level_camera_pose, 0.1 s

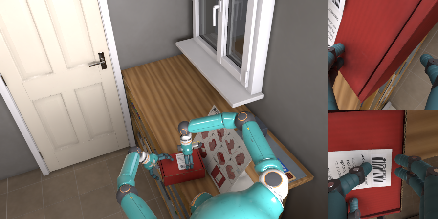R 23 1291 1087, 2 99 -15, 18 -15 -97, 35, tips 0 -26 146, 12 25 146, -12 26 147. L -111 1338 1105, 57 80 21, -61 58 -55, 118, tips 0 67 146, 12 -65 147, -12 -69 145. Base. Camera 1389, -5 64 77, 100 8 0
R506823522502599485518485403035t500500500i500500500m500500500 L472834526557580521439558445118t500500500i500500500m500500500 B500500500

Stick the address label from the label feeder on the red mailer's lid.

R505824518502599485518485403036t500499501i500499500 L472836526555581519439555444103t500500499m500519504
